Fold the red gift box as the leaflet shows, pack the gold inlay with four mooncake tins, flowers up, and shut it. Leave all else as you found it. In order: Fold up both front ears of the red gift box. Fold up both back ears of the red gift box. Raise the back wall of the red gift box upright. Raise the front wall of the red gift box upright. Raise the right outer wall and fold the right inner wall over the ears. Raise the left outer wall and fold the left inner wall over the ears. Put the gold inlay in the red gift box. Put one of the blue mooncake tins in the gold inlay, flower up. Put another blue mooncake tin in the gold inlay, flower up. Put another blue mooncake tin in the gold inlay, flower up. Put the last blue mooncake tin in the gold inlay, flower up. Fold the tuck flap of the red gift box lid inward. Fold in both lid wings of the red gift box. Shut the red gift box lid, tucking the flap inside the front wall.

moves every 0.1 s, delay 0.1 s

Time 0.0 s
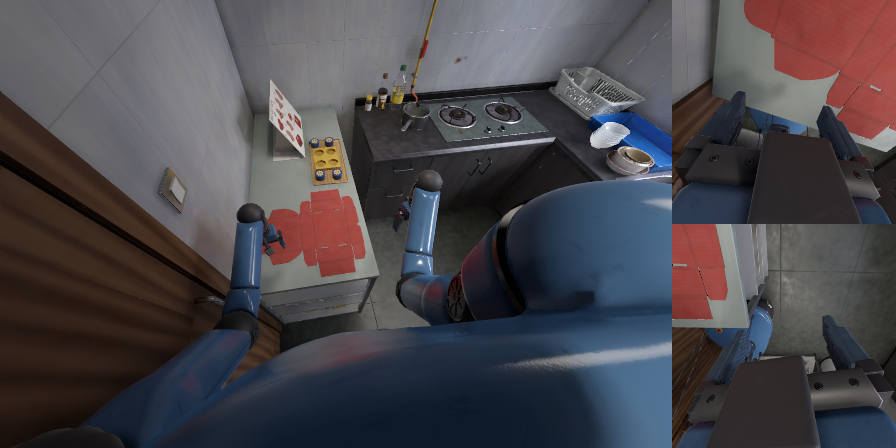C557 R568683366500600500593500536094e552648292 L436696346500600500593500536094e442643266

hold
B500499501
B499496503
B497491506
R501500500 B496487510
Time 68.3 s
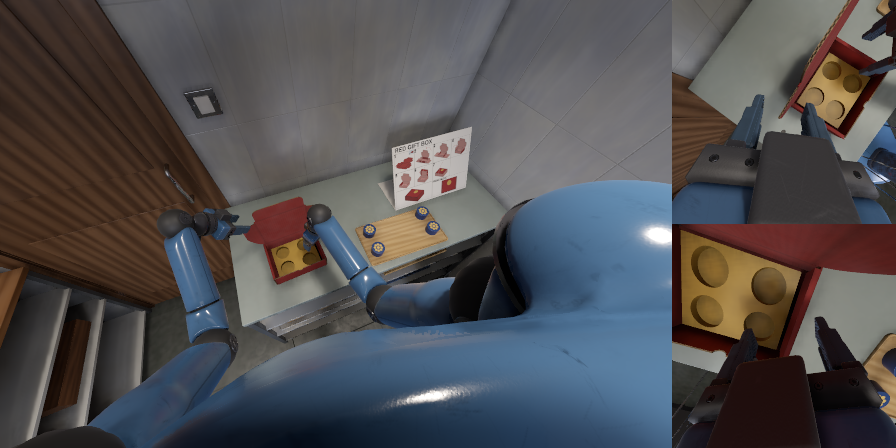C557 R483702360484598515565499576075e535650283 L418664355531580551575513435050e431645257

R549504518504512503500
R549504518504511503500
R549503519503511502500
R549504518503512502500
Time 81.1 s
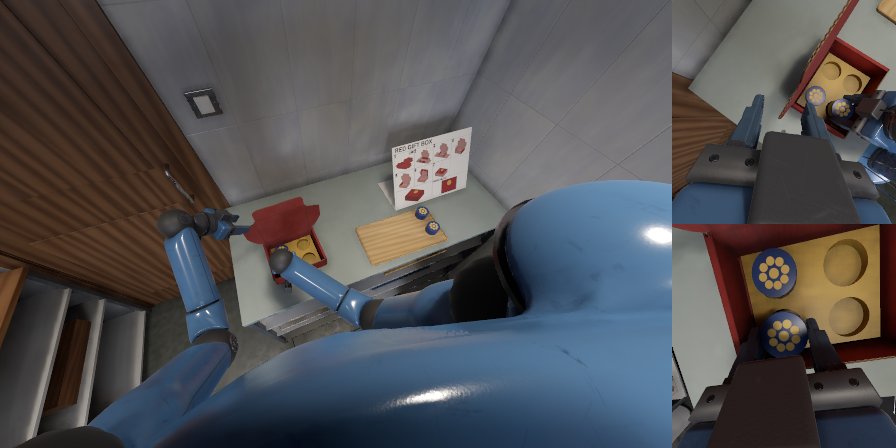C557 R450710337485593534591500541056e527650275 L418664355531580551575513435050e431645257

R499514501
R500516501
R501514500500500500511
R500508499
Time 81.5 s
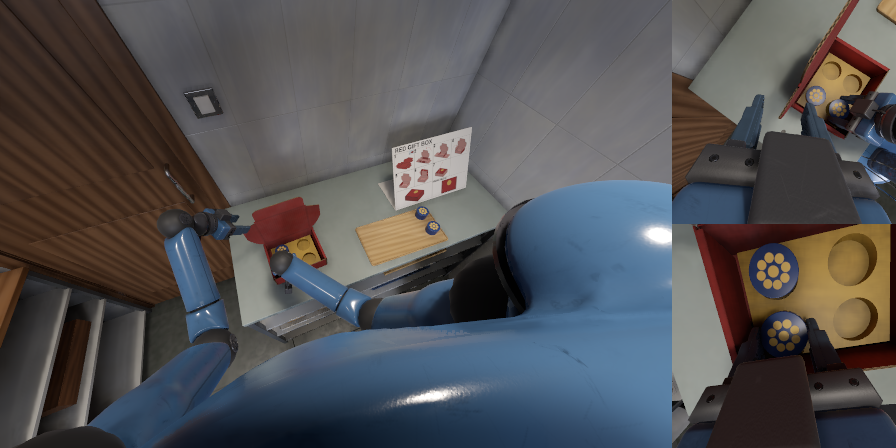C557 R450716337485593534591500541056e526650276 L418664355531580551575513435050e431645257

hold
hold
hold
R500501500
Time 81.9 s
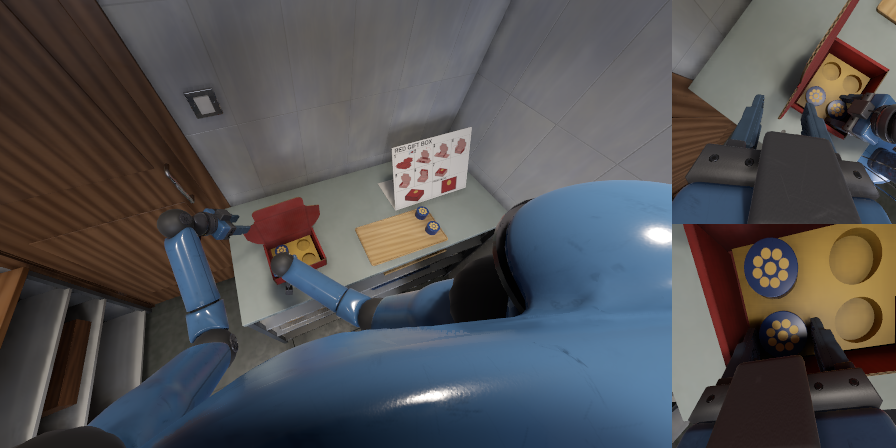C557 R450717337485593534591500541067e526650276 L418664355531580551575513435050e431645257

hold
hold
R500488500
R501474500
R505461502
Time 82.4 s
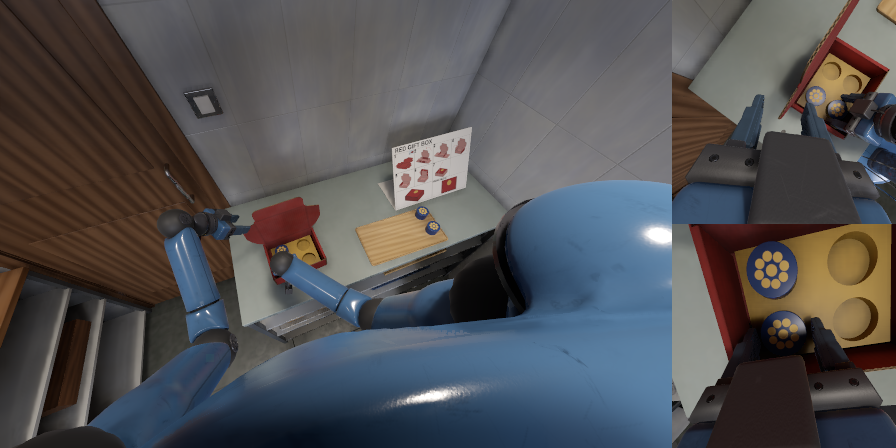C557 R450712337485593534591500541067e527650275 L418664355531580551575513435050e431645257

R513458505500501500500
R529472513500502500500
R543491520500503500509
R550501523500504500500
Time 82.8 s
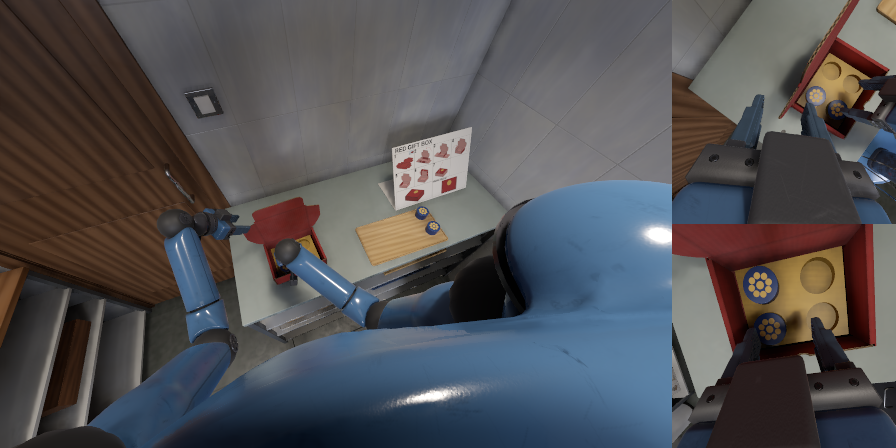C557 R462700343485593535592500539067e533651274 L418664355531580551575513435050e431645257

R551502523500504500500
R550502522500503499500
R549502521500503499500
R550502522501504500500
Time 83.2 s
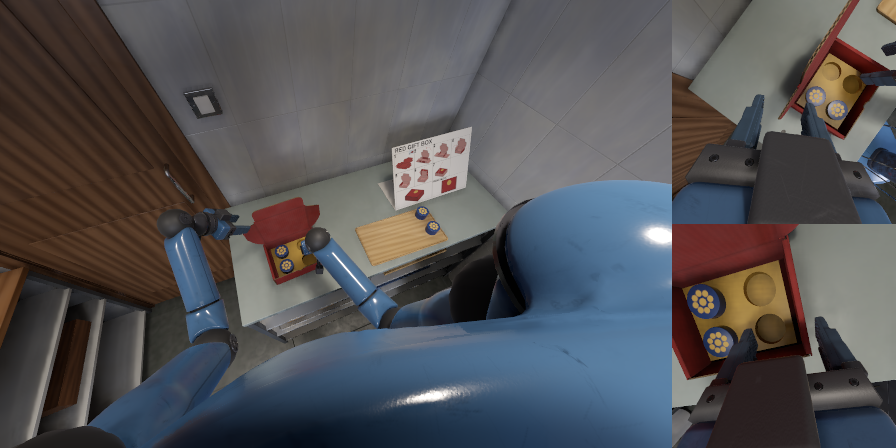C557 R484701353487593535594500534076e541652270 L418664355531580551575513435050e431645257

R550502522501504500500
R550502522500503499500
R550502522500503499500
R550502523500504500500
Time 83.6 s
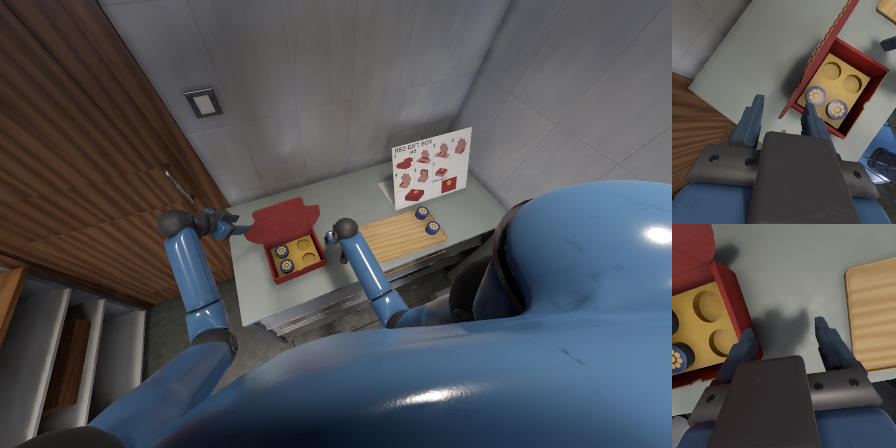C557 R506702363489593536596500530076e544652268 L418664355531580551575513435050e431645257

R550502523500504500500
R549501522501504499500
R549501521501503499500
R550501522500503499500
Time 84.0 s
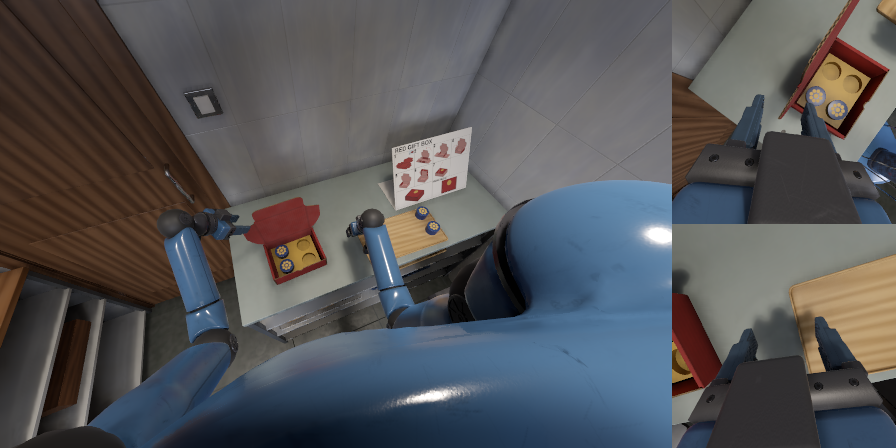C557 R528703372490593536597501525076e545652272 L418664355531580551575513435050e431645257

R550502523500504499500
R550502523500504500500
R550502522500504500500
R549501522500503499500
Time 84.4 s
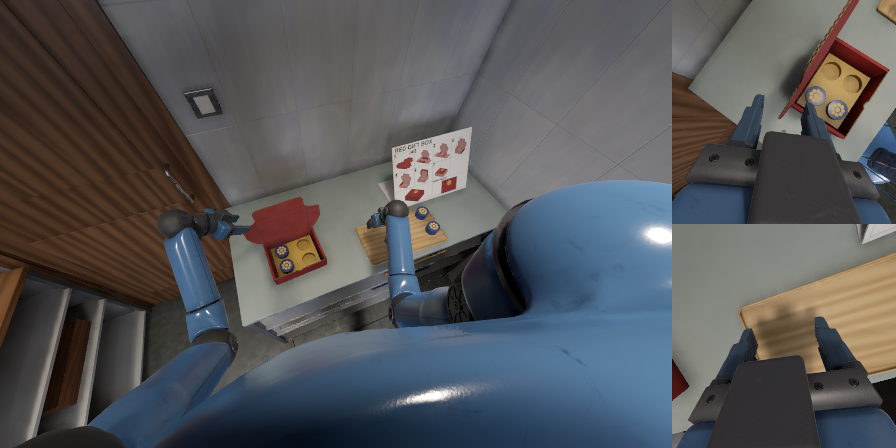C557 R550704383492593537598501519076e548651281 L418664355531580551575513435050e431645257

R549501521500503499500
R550501522500504499500
R550502522500504499500
R550501522501504500500
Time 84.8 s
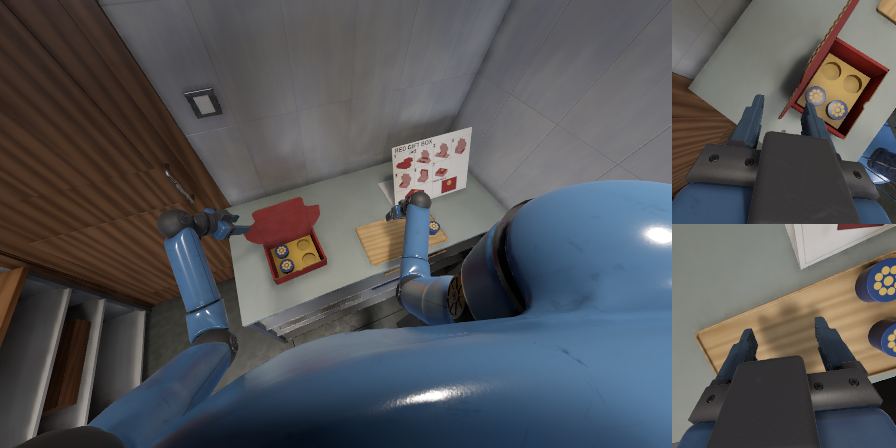C557 R572705393495593537599500514076e554647294 L418664355531580551575513435050e431645257

R549501522501503500500
R549501521500503499500
R548501521500504499500
R540501517500503500500
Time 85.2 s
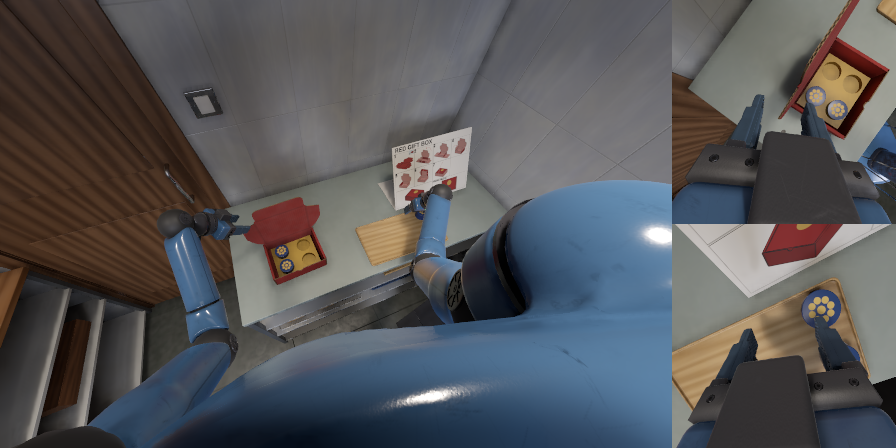C557 R594706402497593537600500509076e565639308 L418664355531580551575513435050e431645257

R530500513500502500500
R516499507
hold
hold
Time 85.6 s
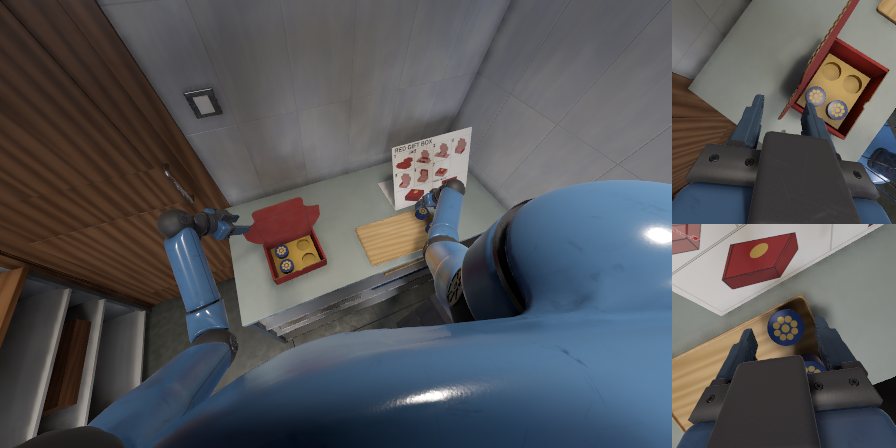C557 R602706406497593537600500507076e570634313 L418664355531580551575513435050e431645257

hold
R500500500
hold
R501506500
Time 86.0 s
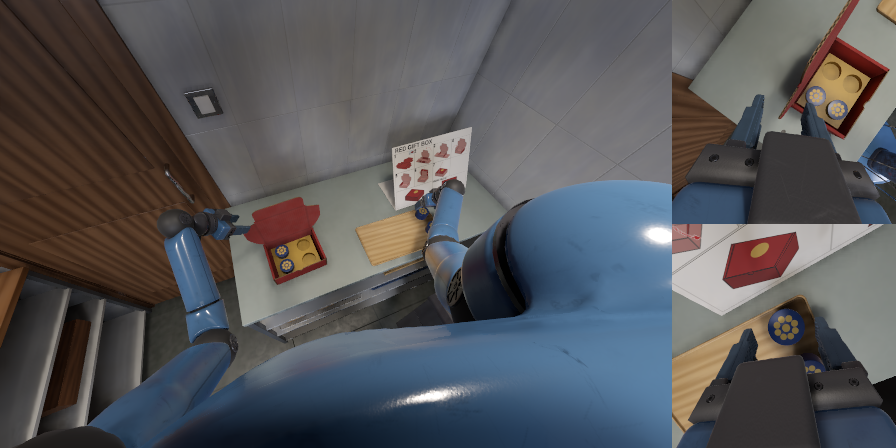C557 R602706406497593537600500507076e570634313 L418664355531580551575513435050e431645257

R501516500
R500523500
R500524500
R500518500500500500476
